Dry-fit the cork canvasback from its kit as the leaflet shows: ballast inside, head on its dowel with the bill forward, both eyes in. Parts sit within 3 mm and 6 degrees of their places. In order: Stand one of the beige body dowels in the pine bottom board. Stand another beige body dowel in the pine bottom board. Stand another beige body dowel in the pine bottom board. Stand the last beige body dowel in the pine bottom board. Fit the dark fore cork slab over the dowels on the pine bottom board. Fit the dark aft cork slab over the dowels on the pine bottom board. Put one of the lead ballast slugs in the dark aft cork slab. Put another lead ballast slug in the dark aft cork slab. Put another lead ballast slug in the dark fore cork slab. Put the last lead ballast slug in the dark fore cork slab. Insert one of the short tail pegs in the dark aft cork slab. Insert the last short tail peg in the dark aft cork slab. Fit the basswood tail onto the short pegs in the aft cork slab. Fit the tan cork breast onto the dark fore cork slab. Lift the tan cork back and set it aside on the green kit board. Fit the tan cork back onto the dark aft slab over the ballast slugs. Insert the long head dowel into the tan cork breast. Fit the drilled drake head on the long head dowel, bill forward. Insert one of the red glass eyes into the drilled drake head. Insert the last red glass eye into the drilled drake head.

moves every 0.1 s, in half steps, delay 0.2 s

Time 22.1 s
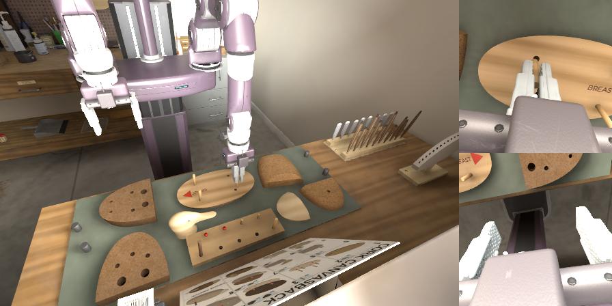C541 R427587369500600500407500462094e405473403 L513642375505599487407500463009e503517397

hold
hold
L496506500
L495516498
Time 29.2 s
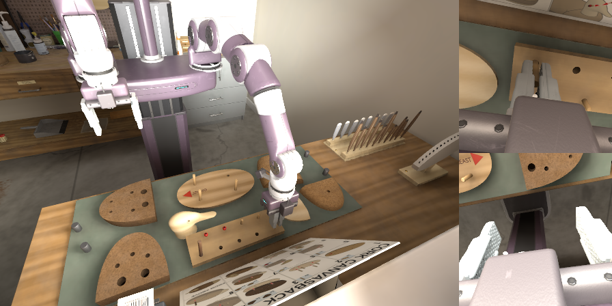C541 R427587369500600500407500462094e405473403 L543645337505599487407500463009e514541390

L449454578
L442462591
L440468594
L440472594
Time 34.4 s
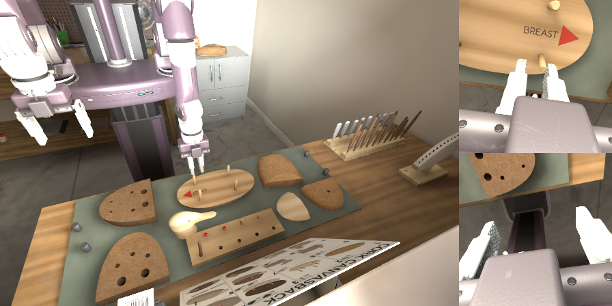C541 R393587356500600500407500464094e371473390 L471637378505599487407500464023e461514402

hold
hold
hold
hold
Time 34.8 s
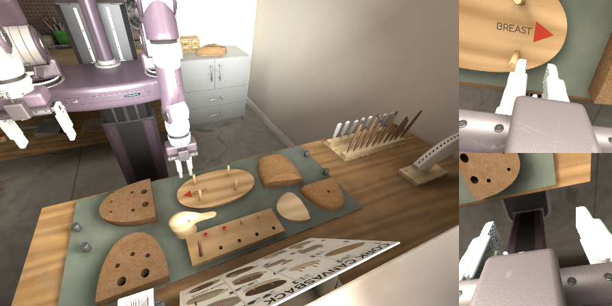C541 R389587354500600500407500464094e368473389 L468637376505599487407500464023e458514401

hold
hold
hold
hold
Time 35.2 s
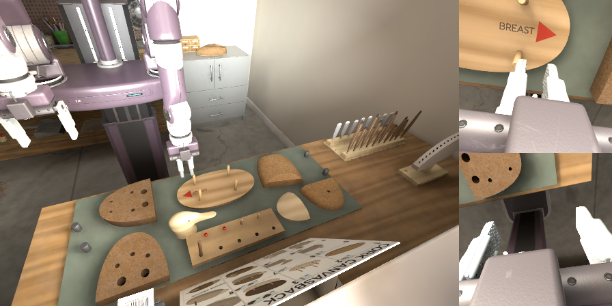C541 R389587354500600500407500464094e367473389 L467637376505599487407500464023e458514400

hold
hold
R509516479500484500466 L497494477502516499537
R521534455500468500500 L496490450503532501500
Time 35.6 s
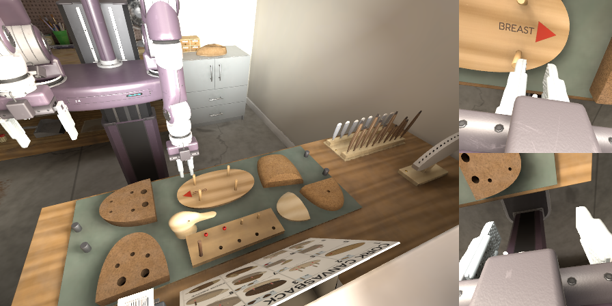C541 R390587354500600500407500464094e367473389 L468637376505599487407500464023e458514400

R528544442500462500500 L496490438504538503500
R529544441500462500500 L498490437503538501500
R529542444497462499500 L497488440504538500500
R527542445497460499500 L496486443504538500500
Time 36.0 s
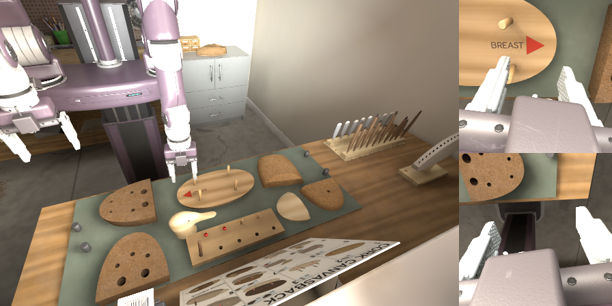C541 R394594345499600501417500444094e375480376 L467636366501599489401500486060e459513392

R525542445497460499500 L496486443502538499500
R527542445499460498500 L495488441502538499500
R528542442499462498500 L497490440503538501500
R528542442497462499500 L497490440503538501500
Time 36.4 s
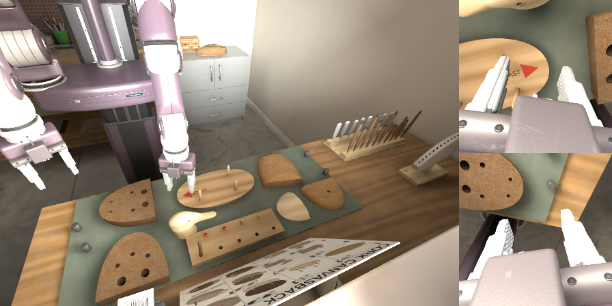C541 R400604333499600501436500423060e381490365 L467633353499600492401500514060e458514386

R529542444497460499500 L497492440502538499500
R529542444497460499500 L498494442503538496500
R527544445499460498500 L498496442504538498500
R527542445499460498500 L498498442502538499500
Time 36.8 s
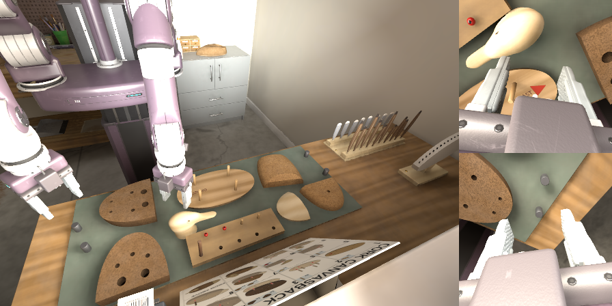C541 R406613320499600501461501408060e385502355 L466632340497600495409500542060e457519381

R529542444497460499500 L498500442501538497500
R529542444497462499500 L496500443501538497500
R529542444497462499500 L496502443501536497500
R529542444497462499500 L498502442501536497500
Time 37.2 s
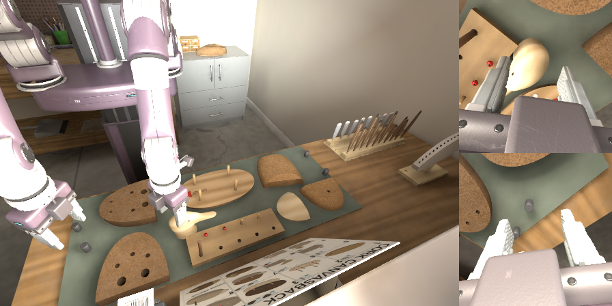C541 R412623308499600501490501401060e389516348 L466632327498600498425500566060e456526375

R525538450499464498500 L499502444501536497500
R520530457499470498500 L499502453501530497500
R512516475497482499500 L499500473499518498500
R503504494
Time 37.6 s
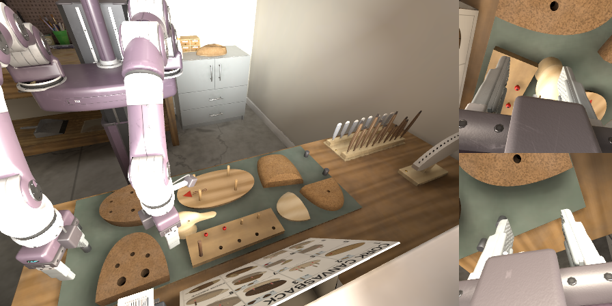C541 R418631296500600501516501401060e391532343 L466633315499600500445499584060e454537370

L499496503
hold
hold
hold
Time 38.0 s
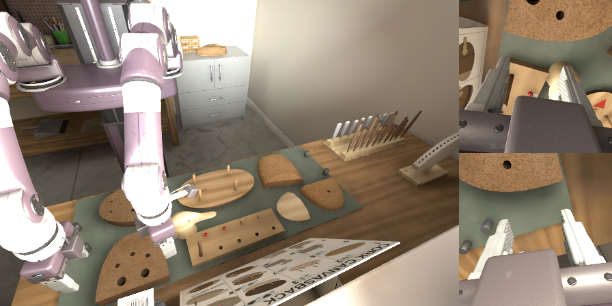C541 R419633294500600500521500402060e392533343 L466633312500600500450500586060e454537370

hold
L501498502
hold
hold
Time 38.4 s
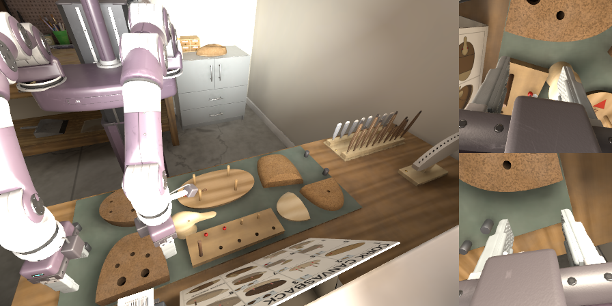C541 R419633294500600500521500402060e392533342 L466633312500600500450500586060e454538370

hold
R501524502 L501524502
R504550503499498498500 L502548499
R505562502 L502560499
R504558500 L501556502
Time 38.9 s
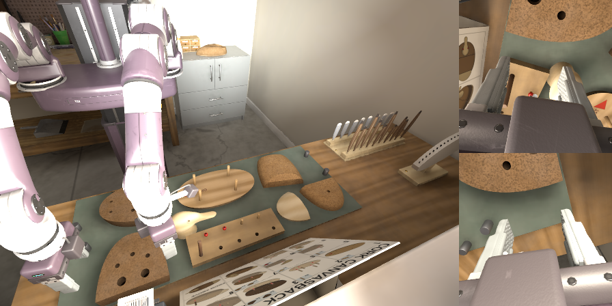C541 R419636294500600500521500402060e392538342 L466636312500600500450500586060e455543369

R501554502e502534499 L500550504e502548495
R500548504e503554501 L499546503e501546493
R501536506 L496534502
R503524505 L493520499
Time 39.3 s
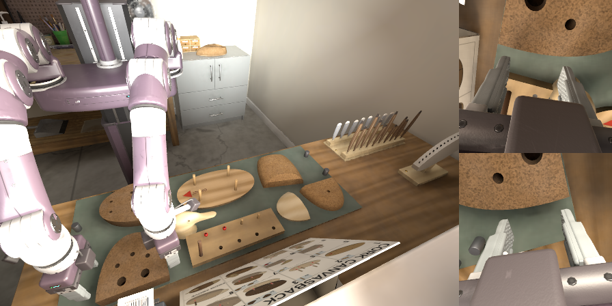C541 R420647294500600500522500402060e393546341 L466647312500600500450500586060e455551368

R507508505 L490506499
R508502507 L491500500
R510498506 L490498499
R513498507 L487498498500502500500
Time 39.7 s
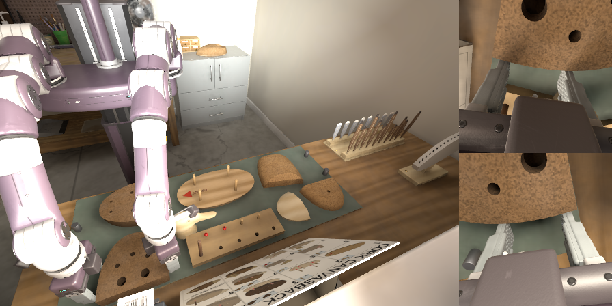C541 R421653294500600500522500402060e393553342 L465653311500600500449500586060e454556368

L486498496
R513498507
R513498507501498497500
hold
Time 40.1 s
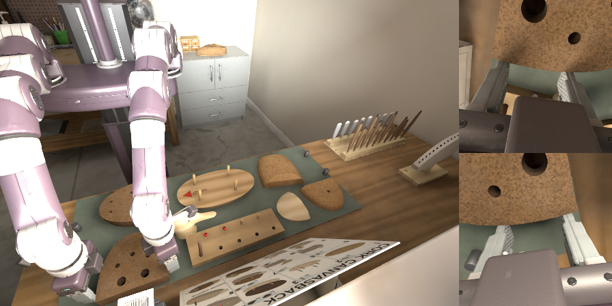C541 R421653295499600499521500402060e393553342 L465653311501600501449500586061e454557368

hold
R513486507 L486486499
R513472507501500497500 L486474499499500503500
R515450506 L485452497
R513434507 L485434497497500504500
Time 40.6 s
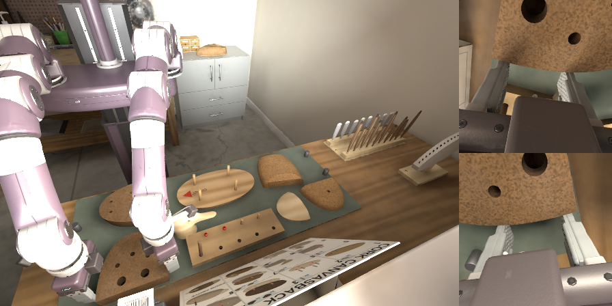C541 R421652295499600500521500402060e394551342 L465651311502600501449500586061e454554368

R513416507 L485414497
R512406509 L485406497
R513408507 L484408495
R513420507 L484420495
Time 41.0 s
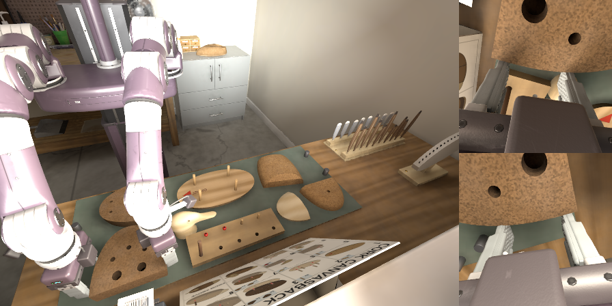C541 R422639294499600499522499402060e393536343 L465638311502600501448500586061e454539368

R513450507 L484450495
R513478507
hold
hold
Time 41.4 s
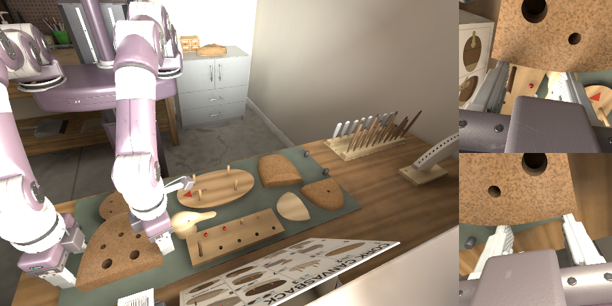C541 R421626295499600499521499402060e393528344 L465625311502600501448500586061e453532369

L485494497
B500503500
B500515501
B501531501
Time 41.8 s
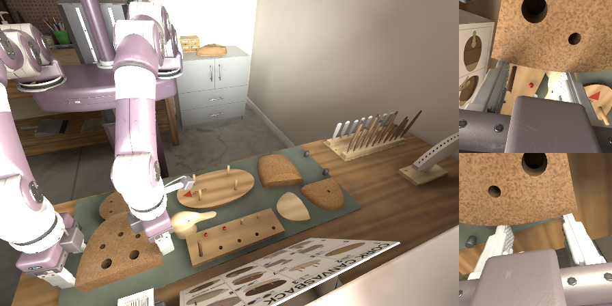C541 R421626294499600499521500402060e393528344 L465625311502600501448500586061e454532369

B501542502
B501545502
B501538502
B501523501
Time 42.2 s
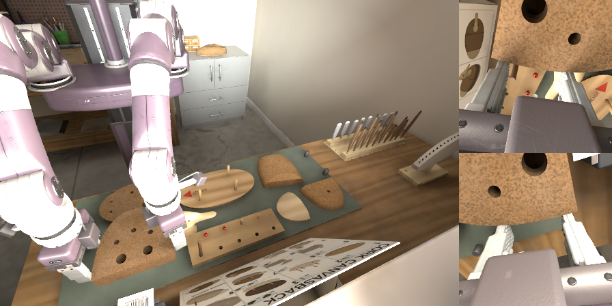C541 R435626299499600499522500402060e408528350 L479625316502600501448500585061e469532375

hold
hold
hold
hold
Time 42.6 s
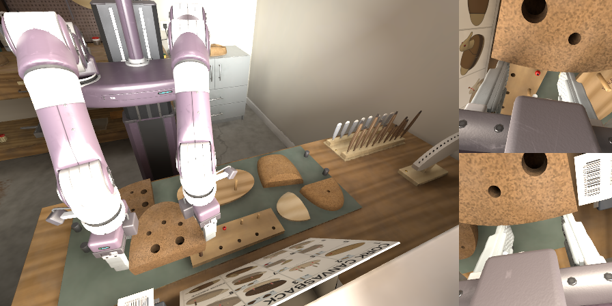C541 R445626303498600499522500402060e414528351 L488625320501600501448500585061e474532377

hold
hold
hold
hold
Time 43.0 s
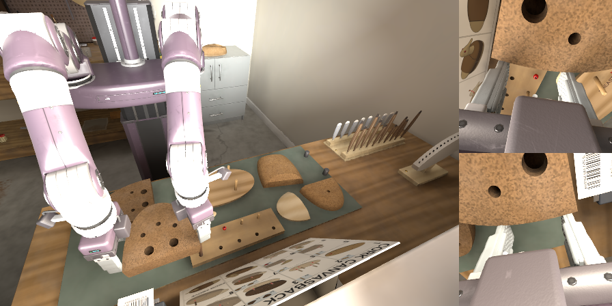C541 R443626302499600499522500402060e414528351 L487625319502600501448500585061e474532377

hold
hold
hold
hold
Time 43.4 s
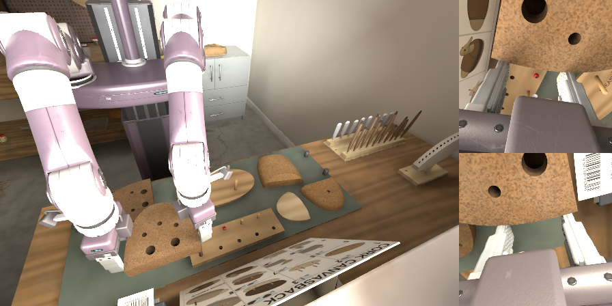C541 R443626302499600499522500402060e414528351 L486625319502600501448500585061e474532377

R517486514500494496500 L486486508497496504500
R521480518502488495500 L485478522497488504500
R528482526503478496500 L485478540497478504500
R535490531501470497500 L487488555497470504500
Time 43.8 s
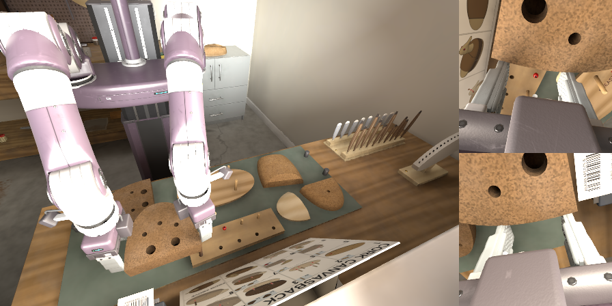C541 R443625302499600499525499403060e414526352 L487624321502600501446500584061e474528378

R539496534501466497500 L488492561497466504500
R540498535503466496500 L487492560497466504500
R541500537503466496500 L486492558497466504500
R541500537503466496500 L485492556497468504500
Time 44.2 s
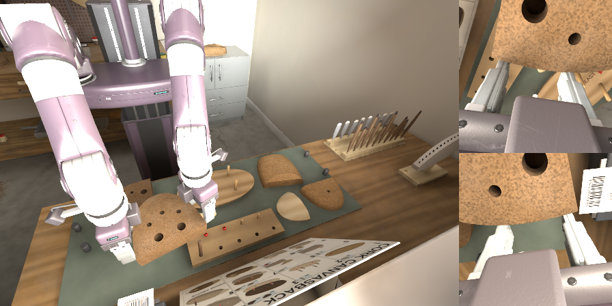C541 R448623307499600499545500411061e417525354 L486623334502600501429501570061e475517384

R540500540503466496500 L484492554497468504500
R541500542500468496500 L486494553499468503500
R542500543501468497500 L485494552499468503500
R540500544503466496500 L484492550496466502500
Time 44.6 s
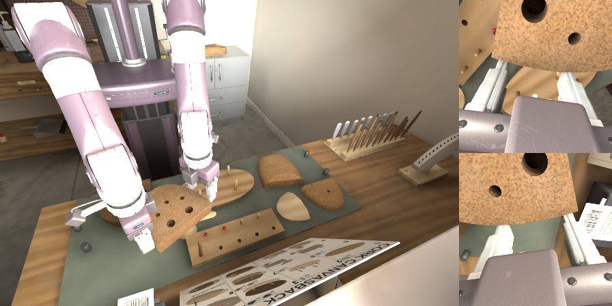C541 R454624312499600500563501423061e420525356 L485623346501600501415501553061e475512388

R541500546503466496500 L485492547496466502500
R539500547504466498500 L485492544496468502500
R541500551504466498500 L484494543496468502500
R539500551504466498500 L486494542496468502500
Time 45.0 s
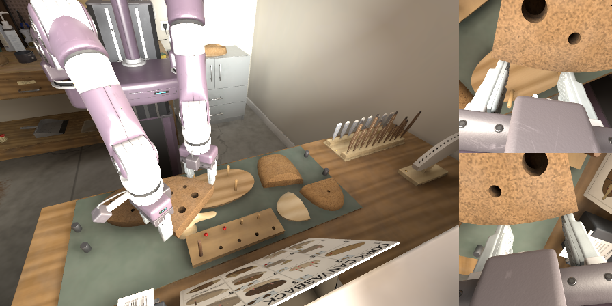C541 R463624319499600499582500443061e426524361 L483623360501600502404500527061e474505395

R540502553504466498500 L485494540496468502500
R539504554504466498500 L486494537496468500500
R537504555504466498500 L485496535496466500500
R535504556504466500500 L487496534496468500500
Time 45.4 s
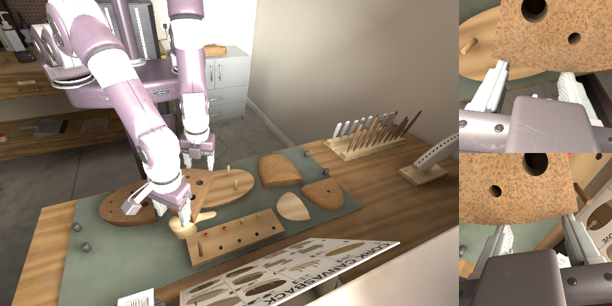C541 R471624327500600499594500465061e431524366 L480623372500600502400500503061e473502399

R534506559504466500500 L486498533496468500500
R535510561503466501500 L488500532496466500500
R533510562503466501500 L489502531496466500500
R533512564503464501500 L488504529496466500500
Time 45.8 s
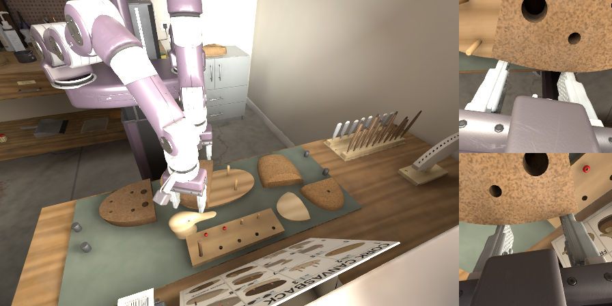C541 R479625336501600499599499488061e436525371 L477624382500600502402500479060e472500402

R531512565504464503500 L489504526495466498500
R527514563504466503500 L492506523495468498500
R516522550505476502500 L494514515496476500500
R503530535505486502500e507514508 L497522504497486499500e501522502
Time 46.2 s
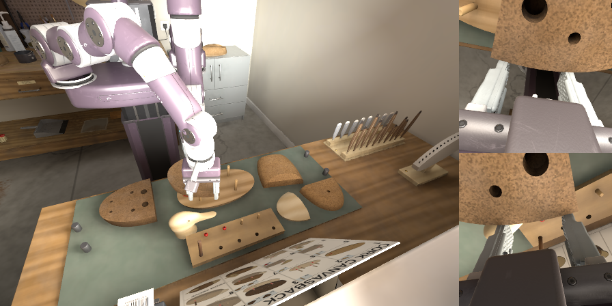C541 R488627347500600498599500513061e441527378 L475626391500600502410500455061e471501404

R495522521 L501514493
L502502487
hold
hold
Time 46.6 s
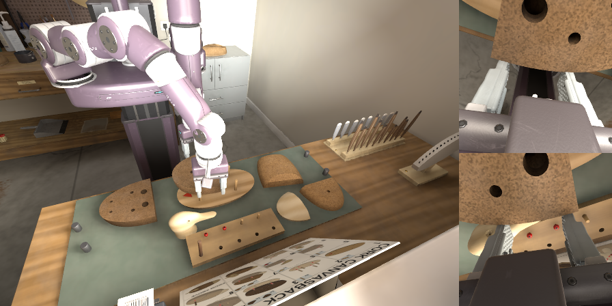C541 R491631352501600499598499520061e442530379 L474630394499600503414501448060e471504403

R486514512499494503500e498500501 L496510488491496500500e498514513
R484526513498492505500 L491524487489494501500
R484526513 L493522488
R486520512502496504500 L499514489
